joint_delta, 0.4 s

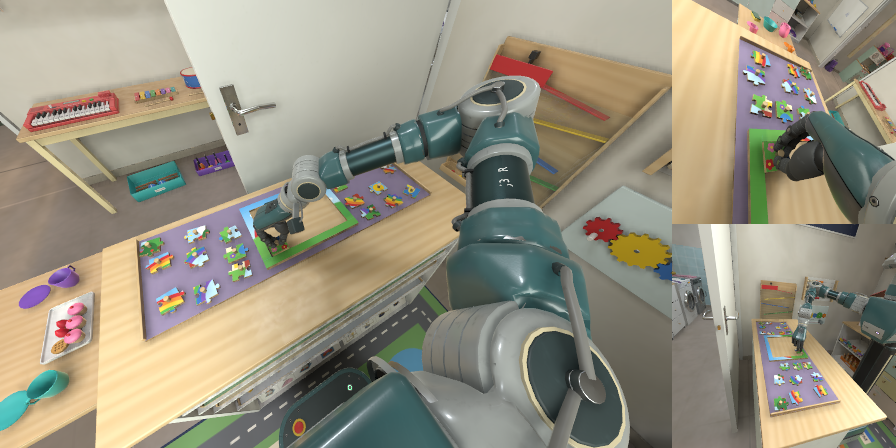R joints 104 53 -122 115 88 -31 3, 481 -85 49, -2 0 -100, 53 85 -1, 4, tips 15 36 124, 24 56 126, 6 55 125, -10 40 62, -21 40 56. Torso joints 622. Base. Camera 117 -44 540, 53 -33 -78, -53 -85 0

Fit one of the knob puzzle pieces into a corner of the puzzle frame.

R491489506481530497491496t501505499i499496499m500498499r500500500l500500500 B500500500
